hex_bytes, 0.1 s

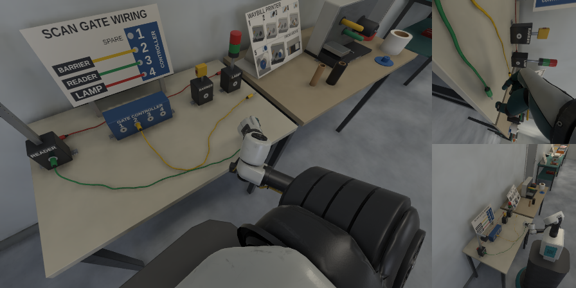R 170 561 456, 61 67 42, -57 0 82, 19, tips 15 22 124, 15 71 125, 7 43 74, -10 41 66, -21 39 59. Base. Head -40 52. Camera 612, 3 81 59, 100 -3 0

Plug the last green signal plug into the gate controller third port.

85A7FD847800800800CAF800800800800800800800800800800800800800800800800800800800800
